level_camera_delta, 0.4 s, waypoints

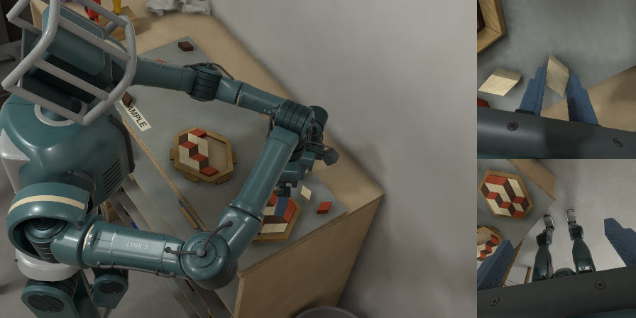R 179 1131 853, 0 100 0, -3 0 -100, 110. L 297 1489 1182, -1 100 0, 17 0 98, 26. Base. Camera 1527, 6 77 63, 100 -8 0

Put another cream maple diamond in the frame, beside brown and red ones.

L495465500500504500495 B500500500
